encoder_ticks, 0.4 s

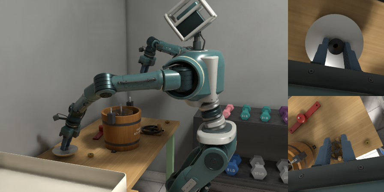R joints 99 71 -76 125 -93 97 71, 411 -297 332, 34 -5 -94, -30 -95 -6, 22. L joints 89 32 -124 70 -97 41 50, 622 251 50, 38 1 -93, 4 -100 0, 31. Torso joints 360. Base. Camera -224 1429 634, 33 -91 -23, -94 -34 -1
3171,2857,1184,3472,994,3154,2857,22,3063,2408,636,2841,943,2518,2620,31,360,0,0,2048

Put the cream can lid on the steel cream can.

3165,2860,1180,3476,988,3147,2858,22,3186,2467,654,2992,967,2602,2581,0,364,0,0,2048
